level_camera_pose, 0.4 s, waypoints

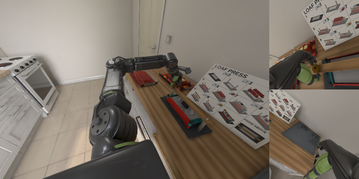R 339 134 -272, 0 100 0, 94 0 33, 96, tips 15 -12 123, 21 106 124, 4 106 125, -12 107 122, -28 104 102. L 285 365 532, -1 100 0, -82 0 -58, 37, tips 15 -21 125, 24 -73 126, 6 -73 125, -10 -41 65, -22 -40 58. Base. Head 71 37. Camera 499, 0 61 80, 100 0 0
R585533182500600500594500533096t500500500i500500500m500500500r500500500l500500500 L571591383499600500418500442037t500500500i500500500m500500500r500500500l500500500 B500500500 E500500

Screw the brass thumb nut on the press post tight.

R585534182500600500594500533096 L571591383500600500486500401030t500494500i500506500m501504501r500500501l501501502
